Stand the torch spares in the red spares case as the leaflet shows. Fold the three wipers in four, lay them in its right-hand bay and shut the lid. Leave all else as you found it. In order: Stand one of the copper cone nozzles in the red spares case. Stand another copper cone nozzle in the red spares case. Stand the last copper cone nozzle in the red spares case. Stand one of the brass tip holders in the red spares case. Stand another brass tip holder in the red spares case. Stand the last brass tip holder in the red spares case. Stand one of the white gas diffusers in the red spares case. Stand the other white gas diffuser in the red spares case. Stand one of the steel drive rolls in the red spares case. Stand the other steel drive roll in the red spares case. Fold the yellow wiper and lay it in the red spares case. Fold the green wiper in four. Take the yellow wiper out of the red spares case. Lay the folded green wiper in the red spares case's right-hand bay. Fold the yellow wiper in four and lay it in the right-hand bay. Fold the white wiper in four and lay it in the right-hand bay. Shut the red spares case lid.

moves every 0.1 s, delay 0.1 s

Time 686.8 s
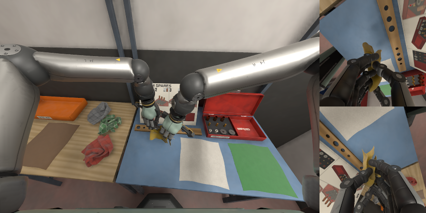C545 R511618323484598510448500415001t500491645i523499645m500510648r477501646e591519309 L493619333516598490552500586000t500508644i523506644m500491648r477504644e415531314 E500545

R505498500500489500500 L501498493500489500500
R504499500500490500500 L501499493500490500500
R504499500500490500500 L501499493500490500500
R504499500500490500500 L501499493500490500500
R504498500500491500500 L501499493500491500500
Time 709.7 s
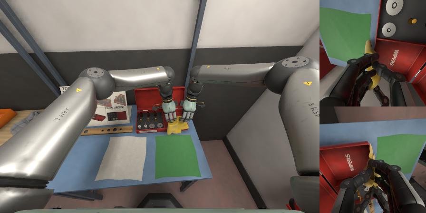C545 R538638361484596479509480402001t500492645i523499645m500510648r477501646e586539317 L517638359519596482490520597000t500508644i523506644m500491648r477504644e454548321 E500545

R498507513 L498508512
R498507512 L498507512
R499507512 L498507511
R499507512501500500500 L498507511502500500500
R498507511503500500500 L498508511503500500500
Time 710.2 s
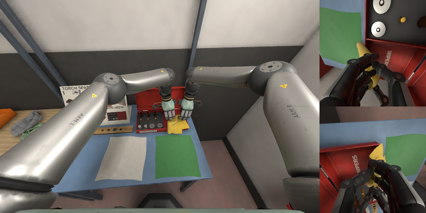C545 R537642369485596478509480403001t500492645i523499645m500510648r477501646e577543320 L517643367519596482490520597000t500508644i523506644m500491648r477504644e463552319 E500545

R498508510504500500500 L497508510503500500500
R498507510504500500500 L498507509504500500500
R499507510504500500500 L498507509504500501500
R499507510504500501500 L498507508504500501500
R499507509503500501500 L498506508504500500500
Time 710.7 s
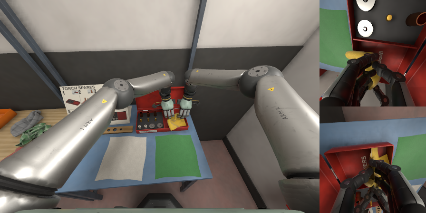C545 R537647375485598484510486401001t500492645i523499645m500510648r477501646e575546321 L516648374518598487491515598000t500508644i523506644m500491648r477504644e468556317 E500545

R499506508503500500500 L497506508504500500500
R498505507504500500500 L498506507503500500500
R498506507504500500500 L498506506503500500500
R499506507503500500500 L498506505503500500500
R499505507503500500500 L498505505503500500500
